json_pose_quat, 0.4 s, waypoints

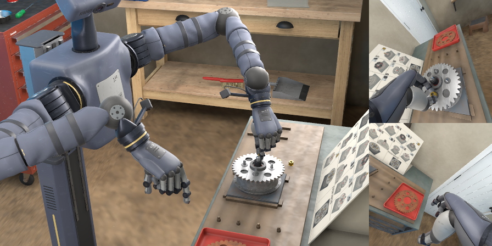R 460 -323 1102, 0 0 -100, 100 0 0, 56, tips 15 -1 125, 15 95 126, 6 44 74, -10 40 65, -22 39 59. L 543 120 971, 0 1 -100, -59 81 1, 1, tips 16 -36 125, 17 -58 126, 7 -45 63, -10 -43 56, -22 -42 50. Base. Camera 939 -1207 1826, -38 79 -48, 91 42 -4
{"right": {"position": [0.460, -0.323, 1.102], "rotation": [0.001, 0.707, 0.707, 0.001], "gripper": 0.056, "thumb": [0.015, -0.001, 0.125], "index": [0.015, 0.095, 0.126], "middle": [0.006, 0.044, 0.074], "ring": [-0.010, 0.040, 0.065], "little": [-0.022, 0.039, 0.059]}, "left": {"position": [0.543, 0.120, 0.971], "rotation": [0.001, 0.311, -0.950, -0.003], "gripper": 0.001, "thumb": [0.016, -0.036, 0.125], "index": [0.017, -0.058, 0.126], "middle": [0.007, -0.045, 0.063], "ring": [-0.010, -0.043, 0.056], "little": [-0.022, -0.042, 0.050]}, "base": [0.000, 0.000, 0.000]}

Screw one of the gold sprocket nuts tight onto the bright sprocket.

{"right": {"position": [0.459, -0.323, 1.102], "index": [0.015, 0.096, 0.126], "middle": [0.006, 0.044, 0.073], "ring": [-0.010, 0.040, 0.066], "little": [-0.021, 0.038, 0.059]}, "left": {"position": [0.543, 0.119, 0.970], "rotation": [0.000, 0.005, -1.000, -0.001], "gripper": 0.000, "thumb": [0.018, -0.051, 0.120], "index": [0.018, -0.043, 0.120]}}
